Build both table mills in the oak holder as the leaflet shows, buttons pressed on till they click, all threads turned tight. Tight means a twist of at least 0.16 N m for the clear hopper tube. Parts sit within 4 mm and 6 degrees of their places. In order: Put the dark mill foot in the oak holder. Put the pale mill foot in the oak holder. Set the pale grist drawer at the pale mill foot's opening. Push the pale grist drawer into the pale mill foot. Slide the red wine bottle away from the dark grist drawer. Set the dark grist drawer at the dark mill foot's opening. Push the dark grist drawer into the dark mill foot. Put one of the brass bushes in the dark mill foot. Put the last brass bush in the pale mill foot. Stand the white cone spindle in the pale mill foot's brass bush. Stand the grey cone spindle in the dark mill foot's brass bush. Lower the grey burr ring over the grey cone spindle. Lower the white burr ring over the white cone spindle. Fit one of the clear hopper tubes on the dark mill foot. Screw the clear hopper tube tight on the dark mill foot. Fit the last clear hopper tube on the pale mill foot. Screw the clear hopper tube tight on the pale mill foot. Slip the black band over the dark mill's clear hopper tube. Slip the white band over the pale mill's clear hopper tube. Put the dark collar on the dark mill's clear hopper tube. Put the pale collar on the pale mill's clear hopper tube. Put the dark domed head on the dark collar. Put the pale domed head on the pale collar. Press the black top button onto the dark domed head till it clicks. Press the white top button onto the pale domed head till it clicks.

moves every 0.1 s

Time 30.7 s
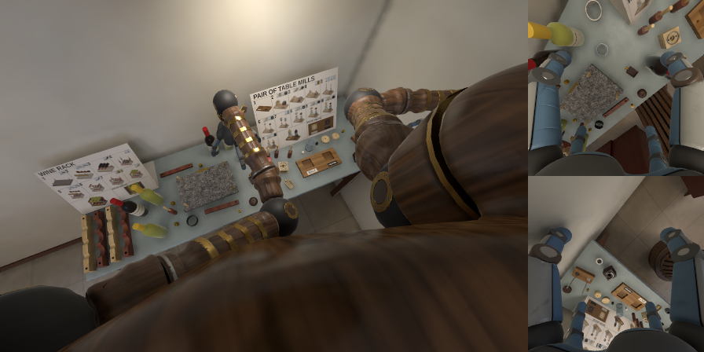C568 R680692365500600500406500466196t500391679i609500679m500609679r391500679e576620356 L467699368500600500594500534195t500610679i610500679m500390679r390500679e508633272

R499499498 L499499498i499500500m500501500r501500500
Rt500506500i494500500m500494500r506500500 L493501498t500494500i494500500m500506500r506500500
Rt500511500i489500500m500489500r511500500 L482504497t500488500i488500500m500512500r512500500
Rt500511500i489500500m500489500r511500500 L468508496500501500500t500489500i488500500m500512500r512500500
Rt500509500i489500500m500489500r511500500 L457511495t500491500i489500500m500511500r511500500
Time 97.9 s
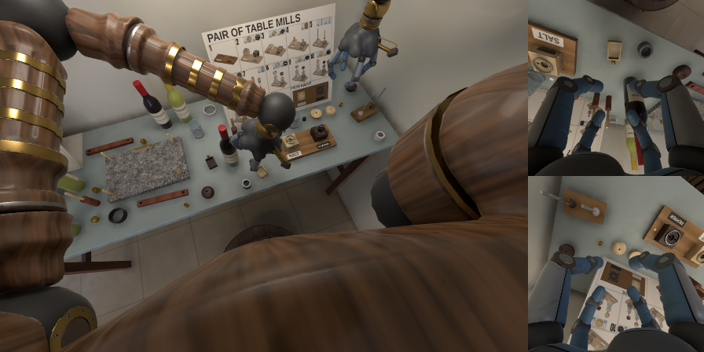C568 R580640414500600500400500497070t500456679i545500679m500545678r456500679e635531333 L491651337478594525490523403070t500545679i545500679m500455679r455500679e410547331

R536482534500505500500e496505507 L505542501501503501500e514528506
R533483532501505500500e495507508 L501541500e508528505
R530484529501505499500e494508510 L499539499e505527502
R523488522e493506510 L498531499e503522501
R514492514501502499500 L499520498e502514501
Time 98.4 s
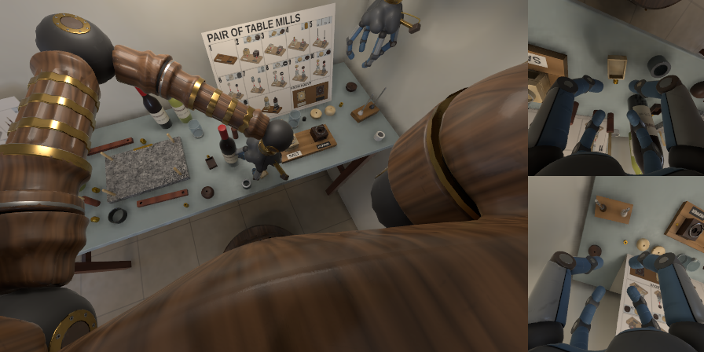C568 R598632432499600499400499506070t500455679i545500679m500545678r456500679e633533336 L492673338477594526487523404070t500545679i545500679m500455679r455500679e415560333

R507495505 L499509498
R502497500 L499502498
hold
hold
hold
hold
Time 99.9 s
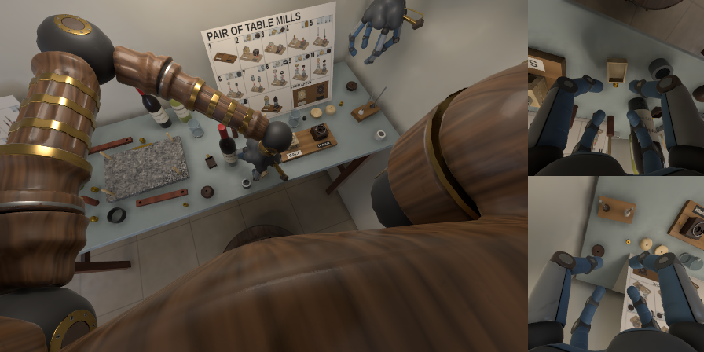C568 R599630433500600500400500506070t500455679i545500679m500545678r456500679e633532336 L492673338478594526487523404070t500545679i545500679m500455679r455500679e415561333

L499509499498500499500
L498519500496500498500
L498520499
L499515499e502510500
L499509498e502506500
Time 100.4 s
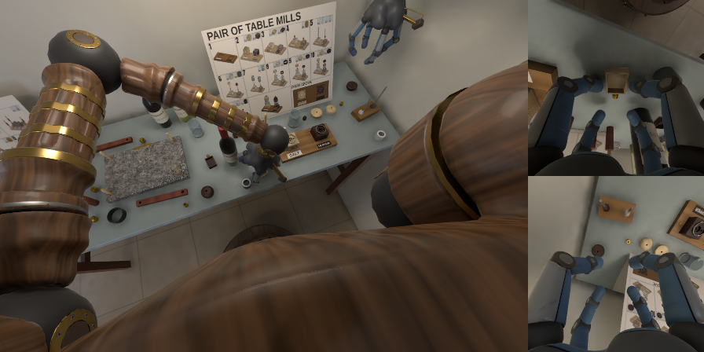C568 R599630433500600500400500506070t500455679i545500679m500545678r456500679e633532336 L492682338479595522488520403070t500545679i545500679m500455679r455500679e415567333

Le501502500
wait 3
Li501501500
hold
hold
Lt500494500i495500500m500506500r506500500
Lt500489500i489500500m500512500r512500500
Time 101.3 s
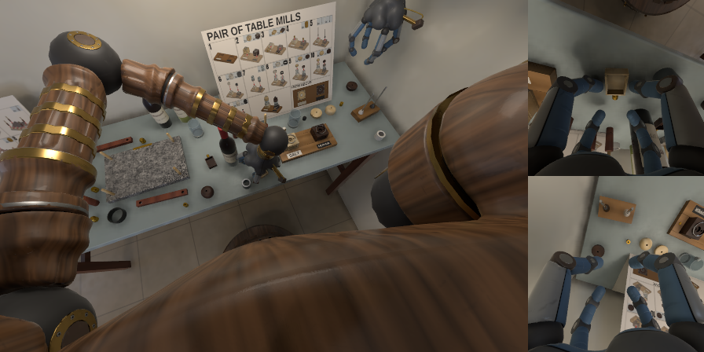C568 R599630433500600500400500506070t500455679i545500679m500545678r456500679e633533336 L492682338479595522488520403068t500544679i544500679m500456679r456500679e414567333

Lt500488500i488500500m500512500r512500500
Lt500497499i496500499m500505498r505500498
Lt500496497i492501496m500507496r507500496
Lt500492495i487502493m500510494r510500494
Lm500510495r510500495
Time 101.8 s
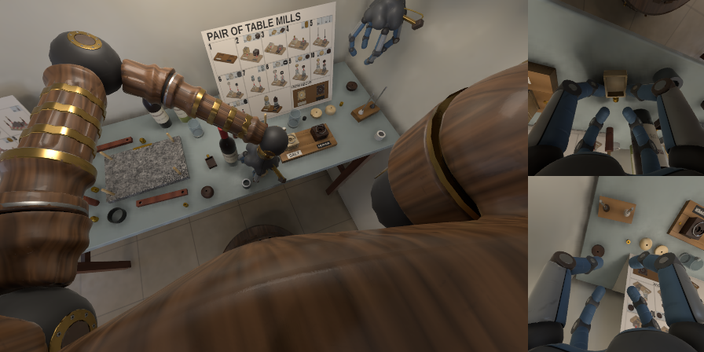C568 R599630433500600500400500506070t500455679i545500679m500545678r456500679e633533336 L492682338479595522488520403047t500536678i535498678m500469677r468500677e414567333

Lt500491497i489505496m500508497r508500497
Li491508497m500503499
Lr502500500
hold
L500497499499501500500
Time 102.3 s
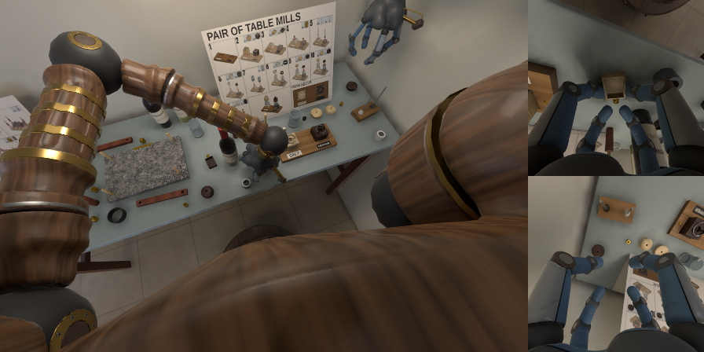C568 R599630433500600500400500506070t500455679i545500679m500545678r456500679e633533336 L492682338479595522488520403036t500533678i533495677m500477673r478500673e414567333

L500493499498504500500i491510497
L500491499497509501500
L501493499494516502500
L503495499492522503500e502488501
L505495499491525503500e504487502
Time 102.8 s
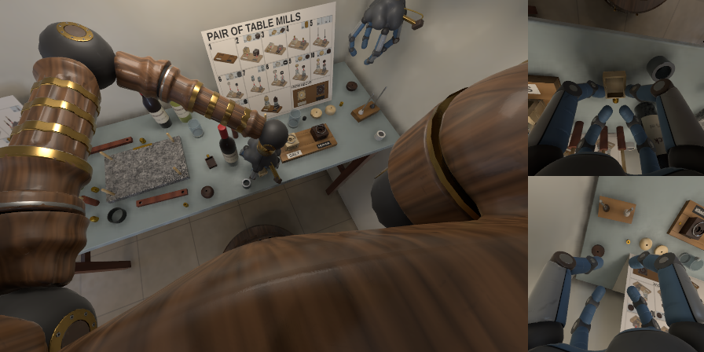C568 R599630433500600500400500506070t500455679i545500679m500545678r456500679e633533336 L493680338481596519464511407036t500534678i534497678m500477673r478500673e414563333

L507495499491526502500e505488501
L508495499492526501500i489509495
L509494499492526501500
L510495498492526501500
L510496499492526500500e507494501
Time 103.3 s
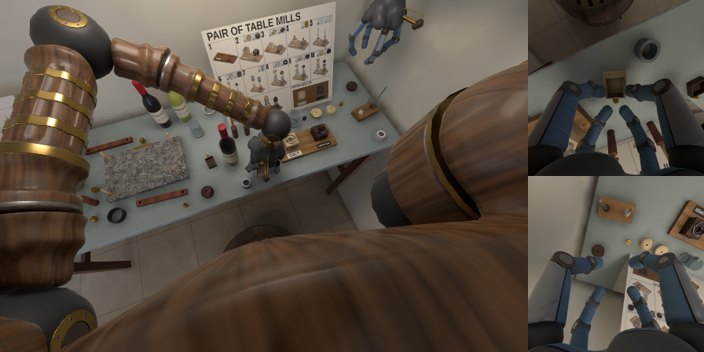C568 R599630433500600500400500506070t500455679i545500679m500545678r456500679e633532336 L498677337486598511424496436037t500534678i534497677m500477673r478500673e416558333

L511496499492526500500i490510496
L512495499493526499500
L512495499493526499500
L512495499493527499500e505501501
L512495498494527498500e506500501
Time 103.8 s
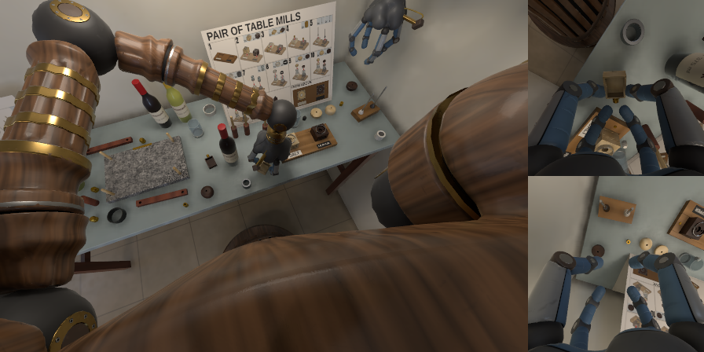C568 R599630433500600500400500506070t500455679i545500679m500545678r456500679e633532336 L505674337490599503402491482037t500534678i534497677m500477673r478500673e419556334

L513495499494526497500e506501501
L513495499494526497500
L512496499495527497500
L512496499495527496500
L513496499495527496500e506506501
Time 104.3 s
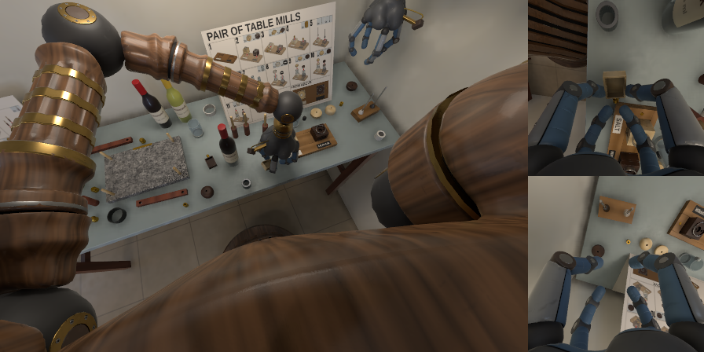C568 R599630433500600500400500506070t500455679i545500679m500545678r456500679e632532336 L512673337496600496406497534037t500534678i534497677m500477673r478500673e421558334

L513496499495526496500e506506501
L513496499495526495500e506508501
L513497499496527495500
L512497499496527494500
L512498499496526494500
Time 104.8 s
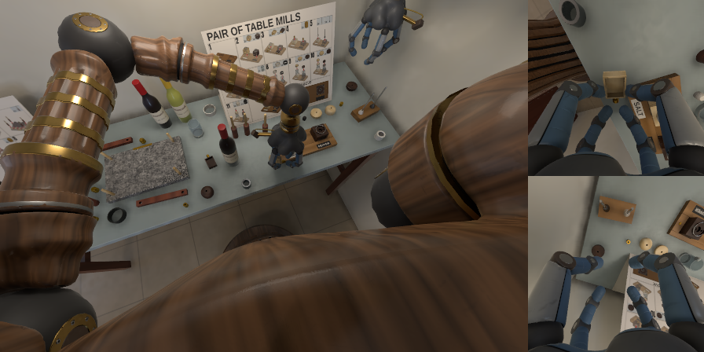C568 R599630433500600500400500507070t500455679i545500679m500545678r456500679e632532336 L520671337500599487435510575037t500534678i534497677m500477673r478500673e423562335

L512498500497526493500e506511501
Re498505504 L512499500497526493500e507510501
L512499500497526493500e506513500
L511500501498526492500e507514500
L510504500498526491500e506517500
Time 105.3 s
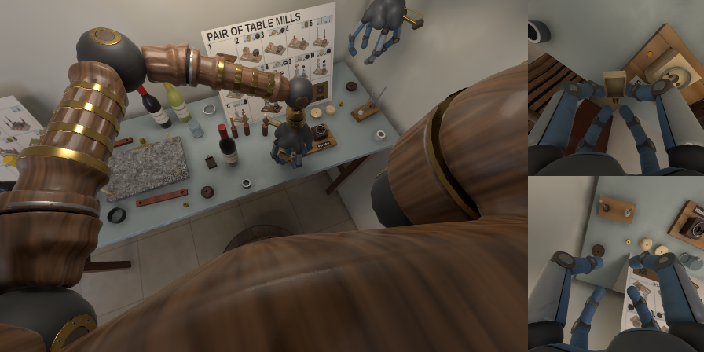C568 R599630433500600500400500506070t500455679i545500679m500545678r456500679e633533336 L527671338505598480481521596037t500534678i534497677m500477673r478500673e426568335

L510502501498526491500e504518499
L508503502498525491500e506518499
L507505502498524491500e507516499
L506505501499520492500
L504503500500514494500
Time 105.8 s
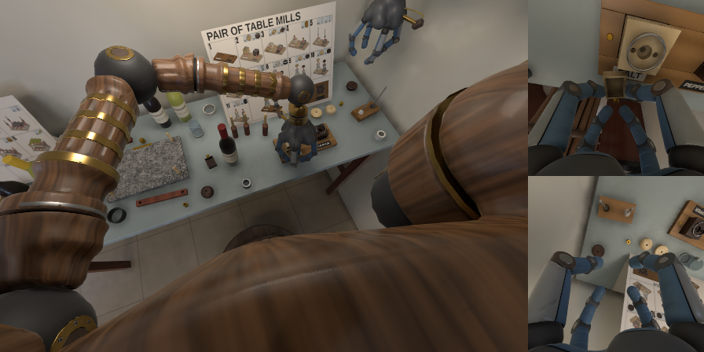C568 R599630433500600500400500506070t500455679i545500679m500545678r456500679e633532336 L532673339510596472529524593037t500534678i534497677m500477673r478500673e428576334

L502502500500509496500
L501501500500507497500
L501501499500507497500
L501501499500507497500
L500502500500506497500
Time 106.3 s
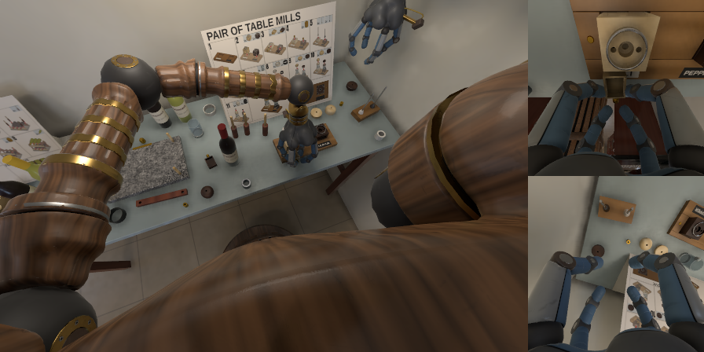C568 R599630433500600500400500506070t500455679i545500679m500545678r456500679e633532336 L533675339511595470545522587037t500534678i534497677m500477673r478500673e428579334

L500502500500506497500
L500501500499507497500e505504500
L501501499499507497500
L501501499500506497500
L500502499500506497500
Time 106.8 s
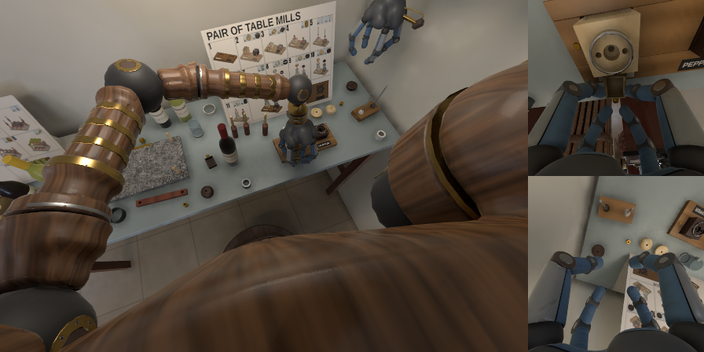C568 R599630433500600500400500506070t500455679i545500679m500545678r456500679e633532336 L534675339512594468556520580037t500534678i534497677m500477673r478500673e428581333

L499501499500505498500
hold
hold
L500499499
hold
hold
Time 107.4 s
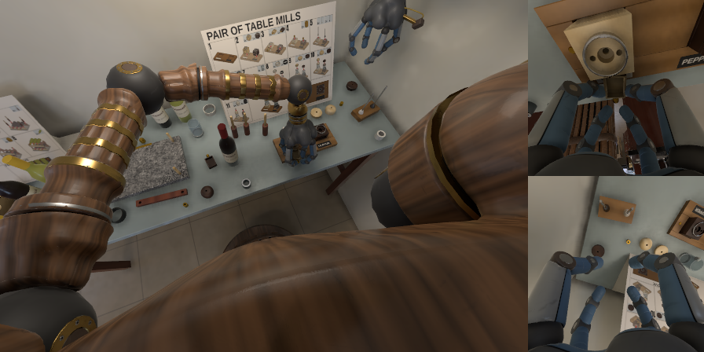C568 R599630433500600500400500506070t500455679i545500679m500545678r456500679e633532336 L534676339513593467561519577037t500534678i534497677m500477673r478500673e428582333

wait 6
L499498501500499501500
L499498503499498501500
L499498503499498501500
L499498502499499501500
L499498503
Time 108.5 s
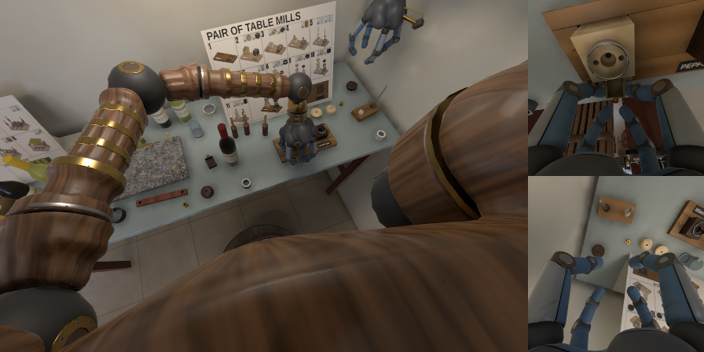C568 R599630433500600500400500506070t500455679i545500679m500545678r456500679e633532336 L533676341512593466558522578037t500534678i534497677m500477673r478500673e429582333

L498499504
L497498502500500501500
L496497499501499501500
L499499498503497501500
L501502499506494501500e502492502
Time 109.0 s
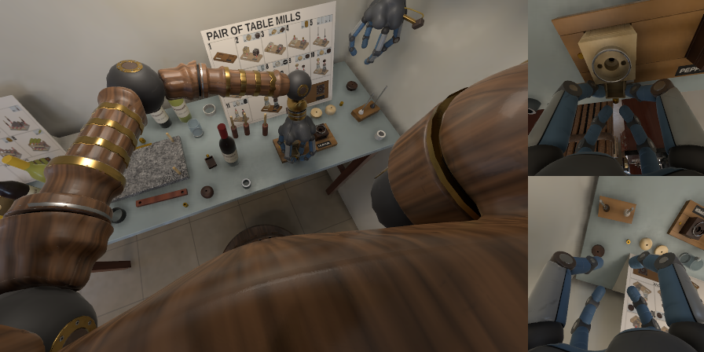C568 R599630433500600500400500506070t500455679i545500679m500545678r456500679e633532336 L533675342511594467556521580037t500534678i534497678m500477673r478500673e429582333

L503503500508492502500
L502502500508492502500
L501501501
L500500501
L499500502
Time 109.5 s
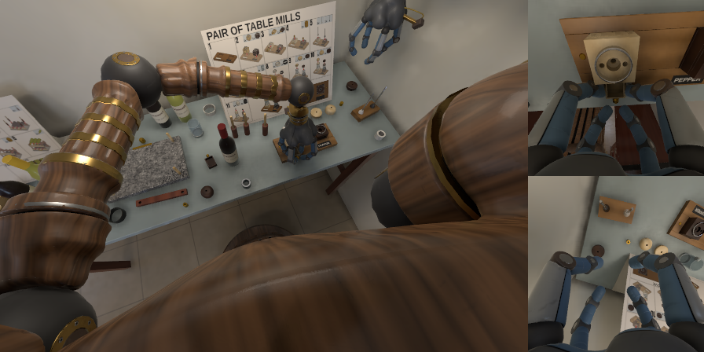C568 R599630433500600500400500506070t500455679i545500679m500545678r456500679e632532336 L534677344512597478548514587037t500534678i534497678m500477673r478500673e429578334

L498500503
L498500503
L498500502
L499499501
hold
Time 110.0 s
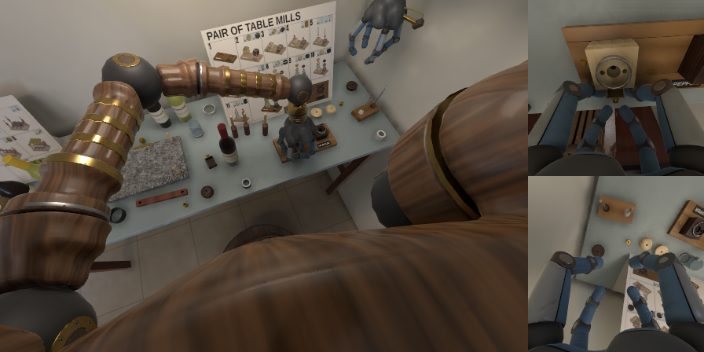C568 R599630433500600500400500506070t500455679i545500679m500545678r456500679e633532336 L533677346512597477548514587037t500534678i534497678m500477673r478500673e429578334

hold
hold
L499499498t500496498i495504498
L500499497t500499500i499500500
L500499497t500501500i501500500m500499500r499500500
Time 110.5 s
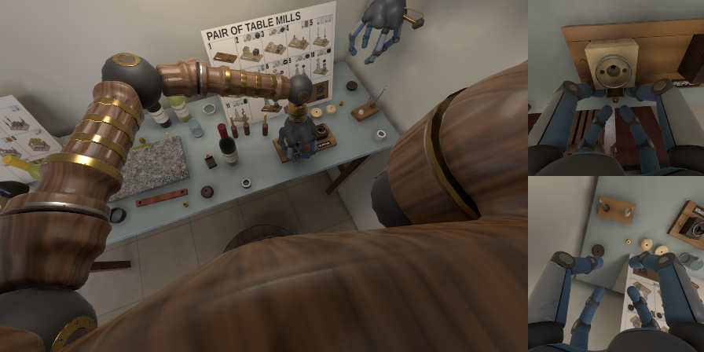C568 R599630433500600500400500506070t500455679i545500679m500545678r456500679e633532336 L533677346512597478548514587037t500534678i534496678m500477673r478500673e429578334

L500499497t500502500i502501500m500498500r498500500
L500499497t500502499m500497500r497500500
L500499497t500503500i503501500m500496501r496500501
L500499497t500509500i510502500m500486503r485500503
L500500496501499501500t500511501i512503501m500482505r481500505
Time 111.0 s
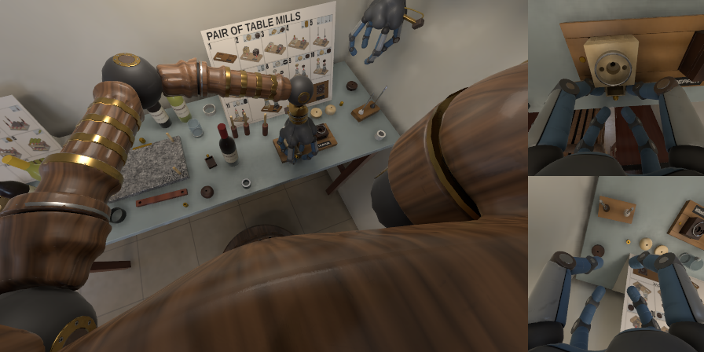C568 R599630433500600500400500506070t500455679i545500679m500545678r456500679e633532336 L534677345512597478548514587048t500540678i539497678m500472674r472500674e429578334

L501500493502499501500i508502500m500482504r482500504
L503500489504499502500t500503501i504502501m500488503r488500503
L506501481508498505500e517486503
L509502473511498506500m500497501
L509502471512498506500m500498501
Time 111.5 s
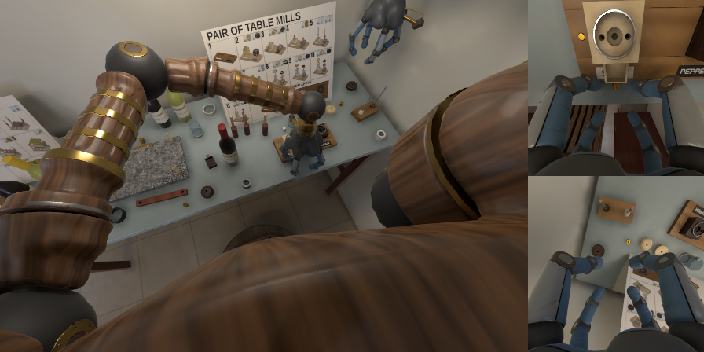C568 R599630433500600500400500506070t500455679i545500679m500545678r456500679e633532336 L537678336505599491544506590074t500547679i548500679m500454678r454500679e434573335

L505503473511498506500
L494503480507499504500r499500500e510491501
L485504486e497497500
L482503494501500500500e487499500
L484502500
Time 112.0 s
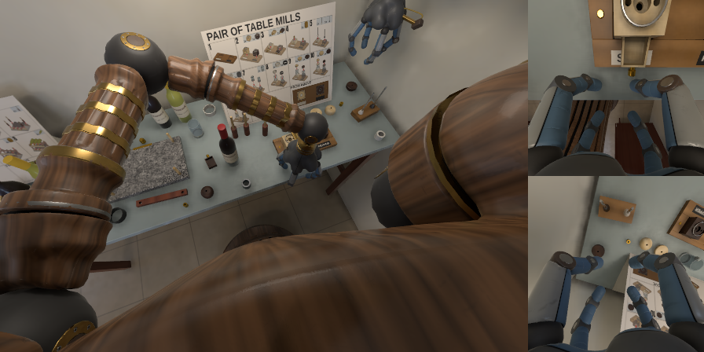C568 R599630433500600500400500506070t500455679i545500679m500545678r456500679e632532336 L532681329501600501542499591075t500547679i548500679m500453679r453500679e436569335

L488501505
L493498509
L496497510
L496496509t500501500
L495496510
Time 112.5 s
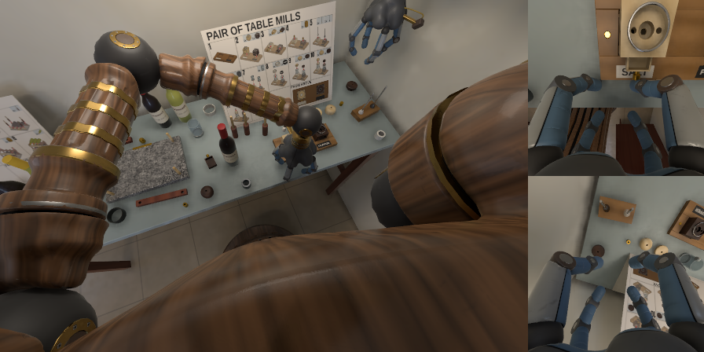C568 R599630433500600500400500507070t500455679i545500679m500545678r456500679e632532336 L528679334500600500542500591075t500547679i548500679m500453679r453500679e432568335

L495497511
L495498510
L495499509e500499500
L497499505
hold
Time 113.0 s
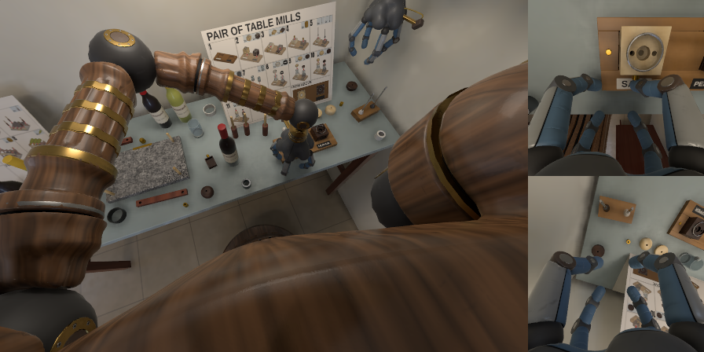C568 R599630433500600500400500506070t500455679i545500679m500545678r456500679e633532336 L527679339500600500542500591075t500548679i548500679m500453679r453500679e430568335

hold
hold
hold
L500495496
L502491493
L503485490
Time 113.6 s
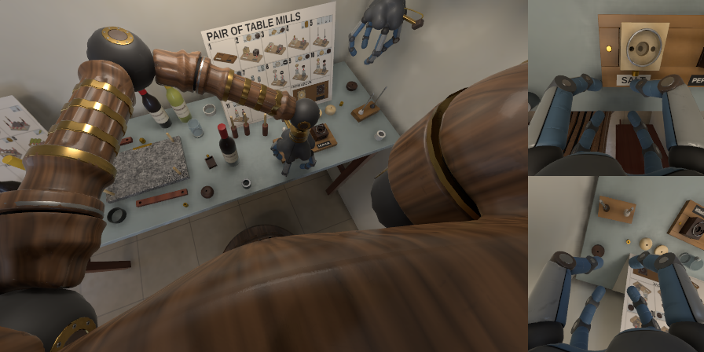C568 R599630433500600500400500506070t500455679i545500679m500545678r456500679e633532336 L527677338500600500542499591076t500548679i548500679m500453679r453500679e430567335

L504481487
L504482488
L503487490e505491502
L501493494e504495500
hold
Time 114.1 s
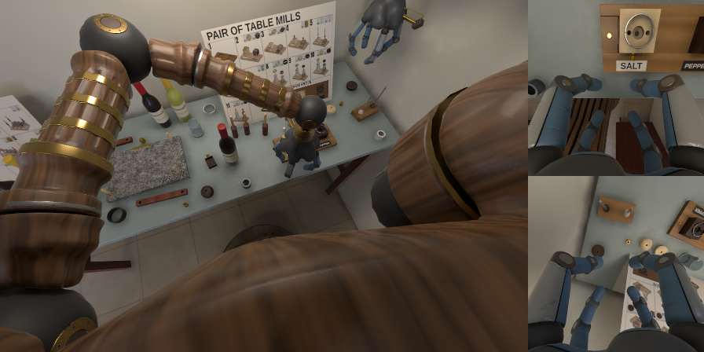C568 R599631433500600500400500506070t500455679i545500679m500545678r456500679e632534336 L529671333500600501542499591076t500548679i548500679m500453679r453500679e431563335

L499499499
hold
L499497499t500497500i497500500m500503500r502500500
L495489498t500491500i491500500m500509500r508500500
L489478498t500487500i487500500m500512500r511500500
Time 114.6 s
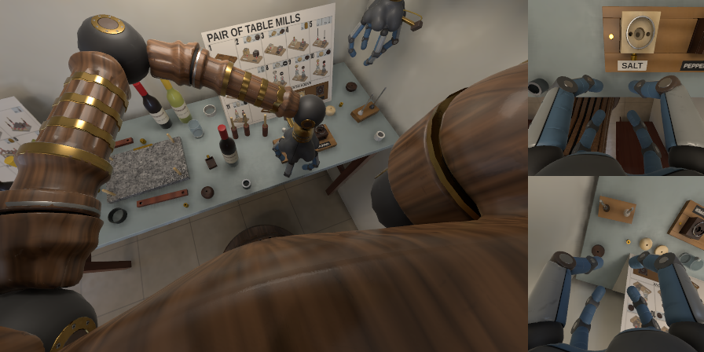C568 R599631433500600500400500506070t500455679i545500679m500545678r456500679e632533336 L527668333500600501542499591065t500542679i543500679m500457679r457500679e430562335

L479468501t500487500i487500500m500513500r512500500
L470463505499500501500t500494500i494500500m500506500r506500500e472475496
L465461509t500496500i495500500m500505500r505500500e466470493
L463461510t500498499i497500499m500503499r502500499
L463461510t500494498i492500497m500508497r506500498
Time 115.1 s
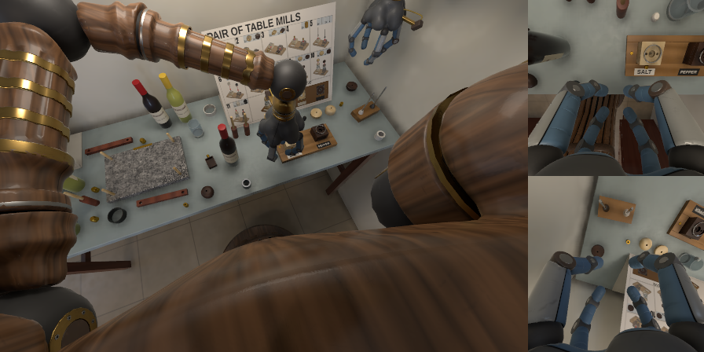C568 R599630433500600500400500506070t500455679i545500679m500545678r456500679e633533336 L511647338500600500542500591044t500532679i532500679m500468679r466500678e413548332

L462461510t500499500i498500500m500501500r501500500e465476487
L461463510t500501501i501500501r501500501e465476485
L460464510500499501500t500503501i503500501e465478483
L459466509e465482481
L457469507e465483479
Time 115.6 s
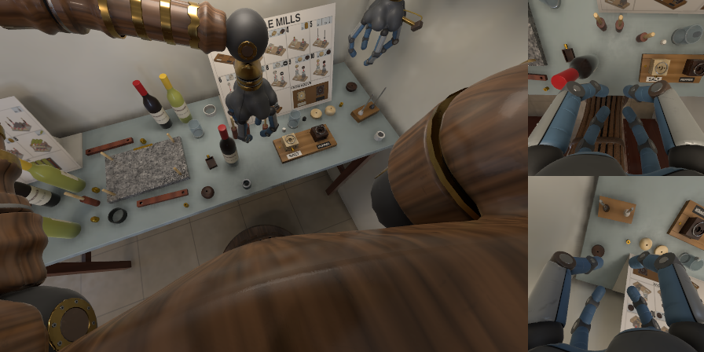C568 R599631433500600500400500506070t500455679i545500679m500545678r456500679e633533336 L489628343500600501541499591043t500532679i532500679m500469679r468500679e392535322

L453473505499499500500e463486476
L452478502e462489474
L457484500499498501500e468493477
L466489499499498501500e476496482
L480498499
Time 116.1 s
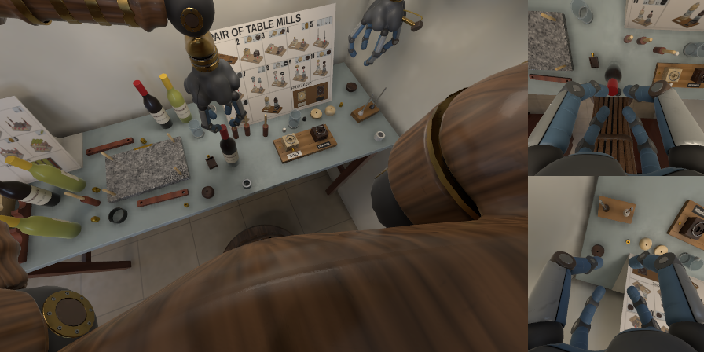C568 R600631433500600500400500506070t500455679i545500679m500545678r456500679e633533337 L469619345500600500539500592044t500532679i532500679m500469679r468500679e373529309

L491507498500499500500
L497507498
hold
hold
hold
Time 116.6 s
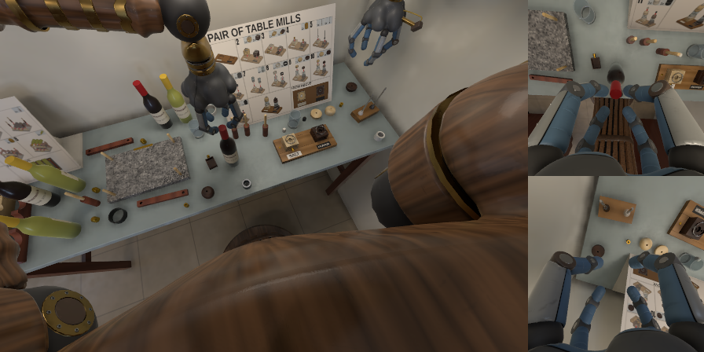C568 R600631433500600500400500506070t500455679i545500679m500545678r456500679e633533336 L466621345500600500538500592044t500532679i532500679m500469679r468500679e370531307

hold
hold
hold
L499508499
L499516498
L499523498500501500500e503512506
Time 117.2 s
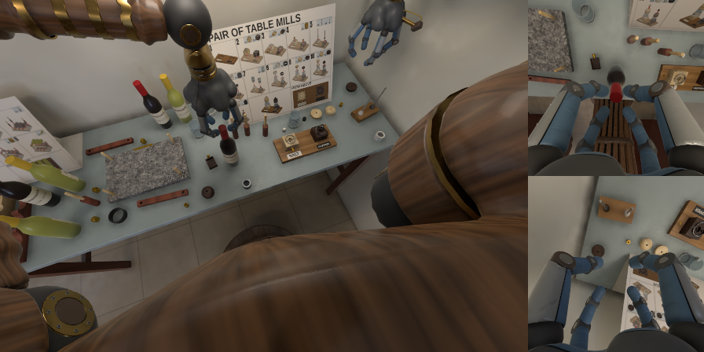C568 R600631433500600500400500506070t500455679i545500679m500545678r456500679e633533337 L466625345500600499538500592044t500532679i532500679m500469679r468500679e370533308

L498526498
L499522498501500500500
L500515498
L499507498
hold
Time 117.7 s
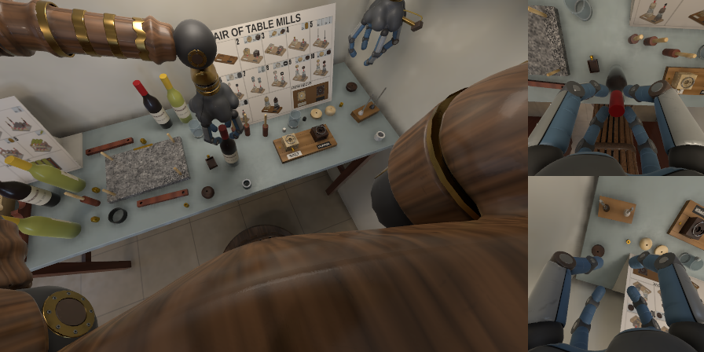C568 R600631433500600500400500506070t500455679i545500679m500545678r456500679e633533336 L466635344500600500539500592044t500532679i532500679m500469679r468500679e371538310

hold
L500499499
hold
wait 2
Lt500495500i495500500m500505500r505500500
hold
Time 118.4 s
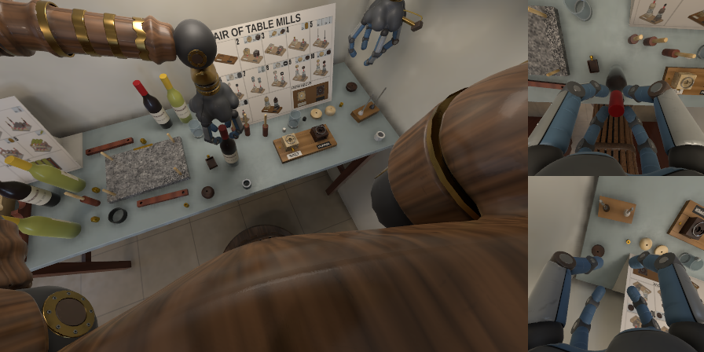C568 R600631433500600500400500506070t500455679i545500679m500545678r456500679e633533336 L466635345500600500539500592040t500530679i530500679m500470679r470500679e371538310

Lt500495500m500506500r505500500
Lt500495500i495500500m500506500r506500500
Lt500495500i495500500m500506500r505500500
Lt500495500i495500500m500506500r506500500
Lt500495500i495500500m500506500r506500500
